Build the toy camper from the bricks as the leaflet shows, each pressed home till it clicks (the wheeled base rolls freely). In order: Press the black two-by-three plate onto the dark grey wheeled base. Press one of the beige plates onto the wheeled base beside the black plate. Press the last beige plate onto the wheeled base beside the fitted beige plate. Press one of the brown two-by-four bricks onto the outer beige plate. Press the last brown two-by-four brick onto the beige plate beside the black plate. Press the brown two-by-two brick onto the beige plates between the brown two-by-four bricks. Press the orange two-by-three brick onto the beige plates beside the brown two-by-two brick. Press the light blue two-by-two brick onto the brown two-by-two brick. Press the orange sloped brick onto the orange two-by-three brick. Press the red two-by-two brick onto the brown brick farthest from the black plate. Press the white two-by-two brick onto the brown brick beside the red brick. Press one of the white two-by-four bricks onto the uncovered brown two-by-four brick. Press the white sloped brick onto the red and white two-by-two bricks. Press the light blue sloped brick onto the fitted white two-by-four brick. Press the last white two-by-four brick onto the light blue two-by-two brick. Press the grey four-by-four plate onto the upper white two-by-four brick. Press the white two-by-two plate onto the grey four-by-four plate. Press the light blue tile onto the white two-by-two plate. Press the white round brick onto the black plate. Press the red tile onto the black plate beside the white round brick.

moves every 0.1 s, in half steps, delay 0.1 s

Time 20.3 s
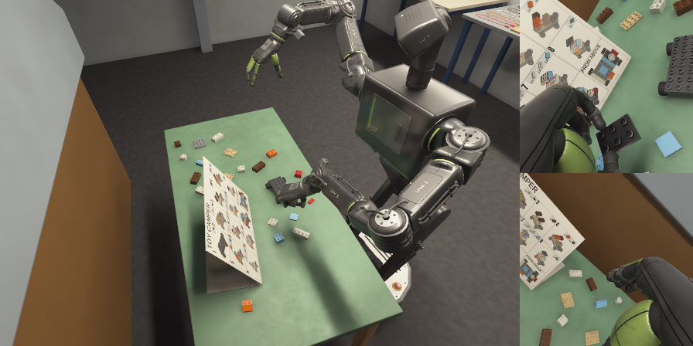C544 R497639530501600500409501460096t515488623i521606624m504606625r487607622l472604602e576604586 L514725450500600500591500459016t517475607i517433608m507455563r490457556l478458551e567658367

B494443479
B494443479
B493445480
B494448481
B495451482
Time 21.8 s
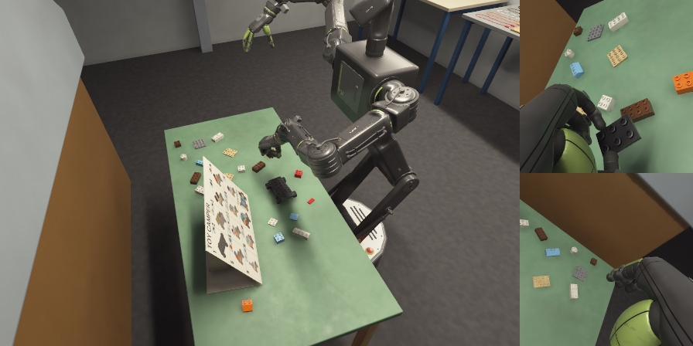C544 R493639591501600500404501471096t515488623i521606624m504606625r487607622l472604602e578603640 L500725509500600500585500448016t517475607i517433608m507455563r490457556l478458551e541658424

hold
hold
hold
hold
hold
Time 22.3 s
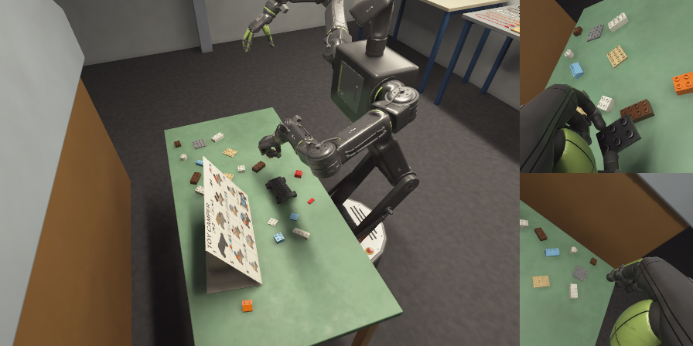C544 R493639592501600500404501471096t515488623i521606624m504606625r487607622l472604602e578604641 L500725510500600500585500448016t517475607i517433608m507455563r490457556l478458551e540658424

hold
L506506490500482500500
L511516479502462500500
L517526467502446500500
L517530459502432500500e517550504
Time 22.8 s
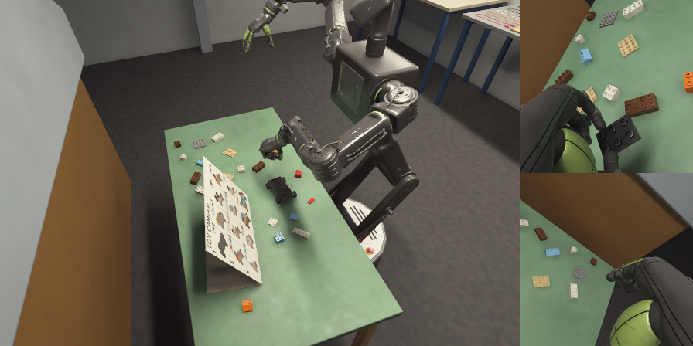C544 R493639592501600500404501471096t515488623i521606624m504606625r487607622l472604602e578604641 L501729506500600501596500471016t517475607i517433608m507455563r490457556l478458551e543665424

L518532455504426499500e517552510
L518534456502426500500e518554514
L519536458502430500500e517552520
L516538465502438501500e517548520
L511544477500460502500e513538518
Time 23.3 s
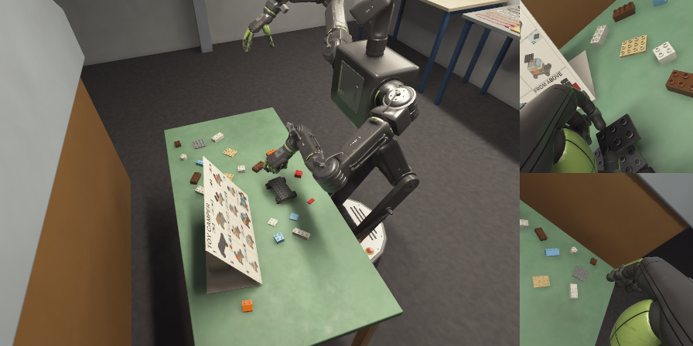C544 R493639592501600500404501471096t515488623i521606624m504606625r487607622l472604602e578604641 L506740494498600505592500539016t517475607i517433608m507455563r490457556l478458551e548679427

L505542488498484500500
L503526495498496500500
hold
L502498500500500500500
hold
